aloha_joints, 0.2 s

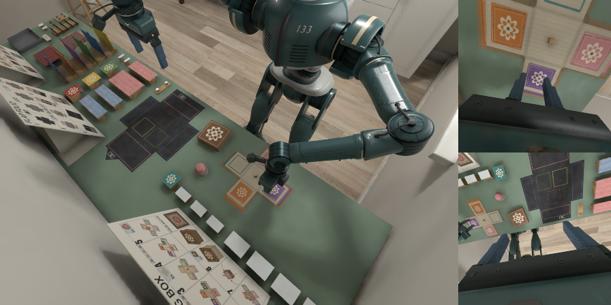R joints 139 29 -124 70 -49 100 -148, 498 -223 1220, 0 0 -100, 0 -100 0, 110. L joints 93 48 -110 102 -96 70 -33, 474 231 865, 8 0 -100, -100 -3 -8, 34. Torso joints 385. Base. Camera 753 365 1643, -32 -38 -87, -67 74 -8
[1.619, 0.842, -1.915, 1.774, -1.674, 1.214, -0.583, 0.31, 2.430, 0.506, -2.163, 1.223, -0.859, 1.741, -2.589, 1.00, 0.385, 0.000, 0.000, 0.000]

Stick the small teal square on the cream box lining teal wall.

[1.631, 0.736, -1.890, 1.773, -1.754, 1.198, -0.460, 0.31, 2.429, 0.506, -2.163, 1.223, -0.860, 1.740, -2.589, 1.00, 0.384, 0.000, 0.000, 0.000]
